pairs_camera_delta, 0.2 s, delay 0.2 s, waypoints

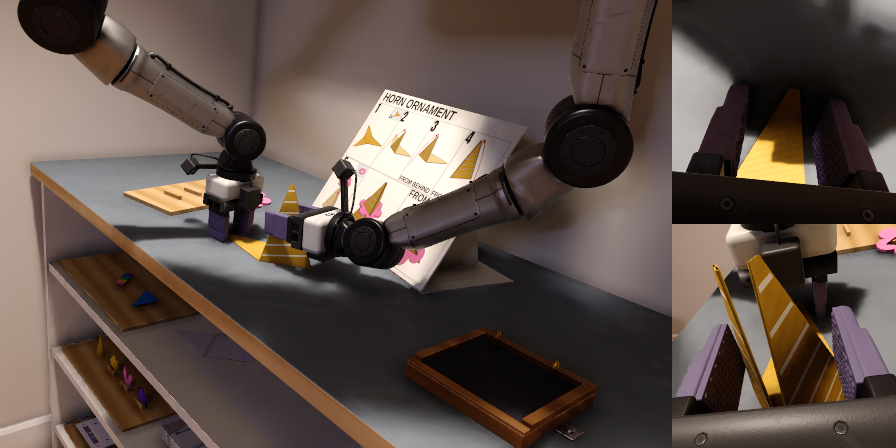R -82 -8 1017, -81 -22 54, 58 -18 79, 61. L -190 11 1107, -16 92 35, 60 -19 78, 47. Base. Camera 382, 11 -95 -31

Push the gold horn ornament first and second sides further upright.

R: position x=+1 y=+0 z=+0 rotation rx=+0.0 ry=+0.2 rz=-0.4 grip=-1 | L: position x=+1 y=+2 z=+0 rotation rx=-0.1 ry=+0.4 rz=+0.1 grip=-6 | base forward=+0 left=+0 turn_left=+0.0
